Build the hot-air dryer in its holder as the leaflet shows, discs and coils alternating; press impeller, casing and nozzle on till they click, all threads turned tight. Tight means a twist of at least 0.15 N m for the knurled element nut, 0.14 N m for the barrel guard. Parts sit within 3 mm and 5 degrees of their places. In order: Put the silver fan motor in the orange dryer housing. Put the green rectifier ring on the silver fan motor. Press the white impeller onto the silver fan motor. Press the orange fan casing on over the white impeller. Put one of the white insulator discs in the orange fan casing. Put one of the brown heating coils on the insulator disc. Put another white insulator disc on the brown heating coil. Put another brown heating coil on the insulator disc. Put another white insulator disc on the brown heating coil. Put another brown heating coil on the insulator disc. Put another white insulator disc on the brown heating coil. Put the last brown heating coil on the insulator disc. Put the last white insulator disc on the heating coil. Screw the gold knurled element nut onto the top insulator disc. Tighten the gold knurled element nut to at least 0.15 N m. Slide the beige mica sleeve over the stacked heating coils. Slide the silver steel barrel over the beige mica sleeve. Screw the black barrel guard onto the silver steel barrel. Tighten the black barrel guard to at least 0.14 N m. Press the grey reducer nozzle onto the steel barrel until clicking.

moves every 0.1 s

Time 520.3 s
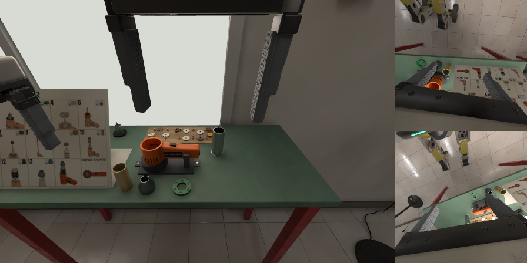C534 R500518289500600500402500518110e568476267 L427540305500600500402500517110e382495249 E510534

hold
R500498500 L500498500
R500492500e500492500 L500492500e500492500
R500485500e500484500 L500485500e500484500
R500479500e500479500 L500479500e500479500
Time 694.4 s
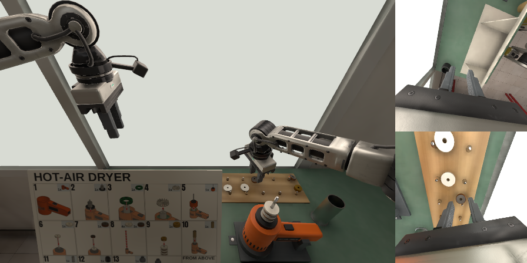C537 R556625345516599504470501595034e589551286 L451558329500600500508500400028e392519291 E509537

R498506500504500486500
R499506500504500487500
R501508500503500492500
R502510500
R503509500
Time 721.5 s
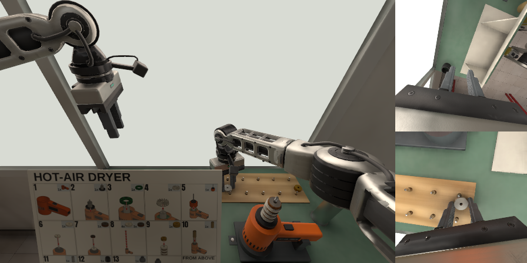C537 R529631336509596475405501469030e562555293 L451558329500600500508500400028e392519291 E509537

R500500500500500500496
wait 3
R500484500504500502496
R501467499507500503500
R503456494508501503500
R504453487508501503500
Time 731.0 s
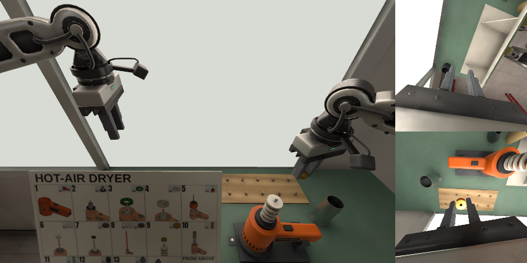C537 R568584315501600501404501471024e617533263 L451560329500600500508500400028e392519291 E509537

R467471475499483501500e495485507
R466473475499483501500
R466475474499483500500
R465480473499483500500
R466487473500483500500
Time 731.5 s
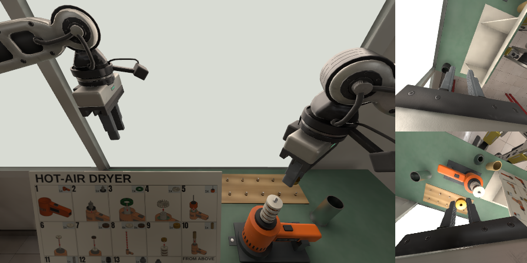C537 R549570301500600501418501442024e613526269 L451560329500600500508500400028e392519291 E509537

R474501480500483500500
R485513488499485500500
R493512495499491501500
R498505499
hold
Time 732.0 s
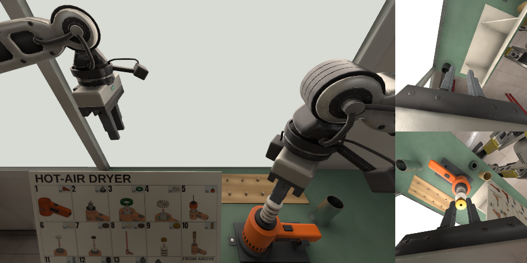C537 R541573295500600500433500426024e609528273 L451560329500600500508500400028e392519291 E509537

hold
R500504500500500500490
R500507500
R501508500
R501506500
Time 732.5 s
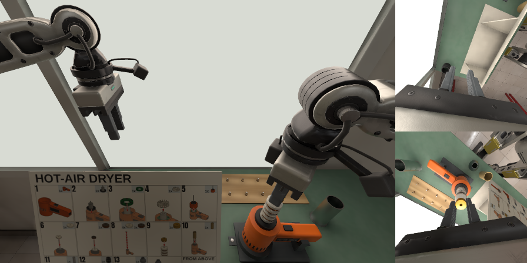C537 R541575295500600500432500426023e610529273 L451560329500600500508500400028e392519291 E509537

R500506500
R499506500
hold
R500501500
hold
hold
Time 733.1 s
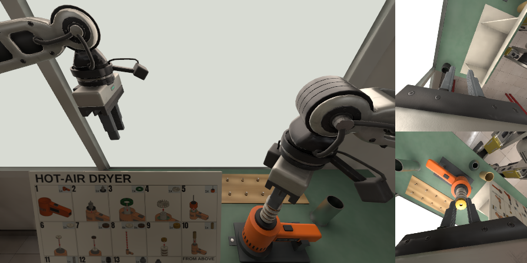C537 R541578295500600500432500426023e610530273 L451560329500600500508500400028e392519291 E509537

R500501500
R500502500
R500502500
hold
hold
R500501500500521500500
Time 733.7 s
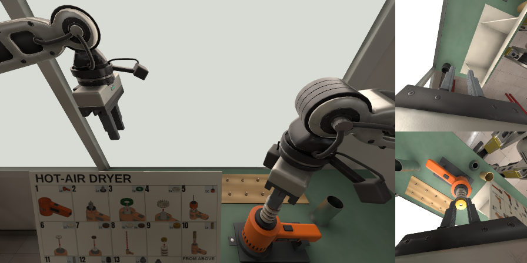C537 R541578295500600500430500429023e610530273 L451560329500600500508500400028e392519291 E509537

R501501500500543500500e500494499
R501501501500551500500
R500501501500552500500
R500501500500552500500
R500501500500552500500
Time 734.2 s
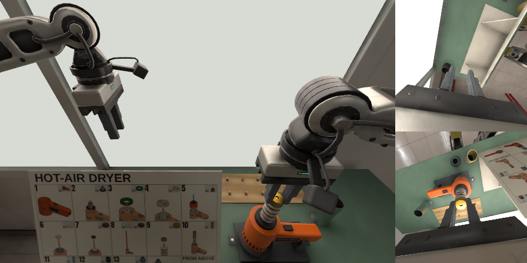C537 R541578295500600500401500516023e610528273 L451559329500600500508500400028e392519291 E509537

R500501500500552500500
R500501500500552500500
R500501500500552500500e501494499
R500501500500552500500
R500501500500551500500
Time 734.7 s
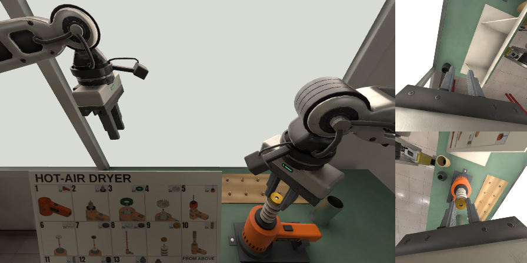C537 R541578295501600500458500591023e610526272 L451559329500600500508500400028e392519291 E509537

R500501501500551500500
R500501501500552500500
R499501500500552500500
R499501500500551500500e501495499
R500501500500551500500
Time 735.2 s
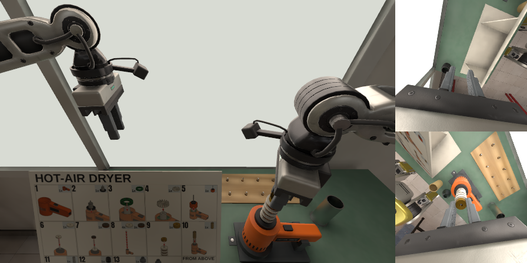C537 R541578295500600499551501586023e610525272 L451560329500600500508500400028e392519291 E509537

R500501501500552500500
R500501501500552500500
R499501500500551500500
R499501500501551500500e500495499
R500501501500551500500
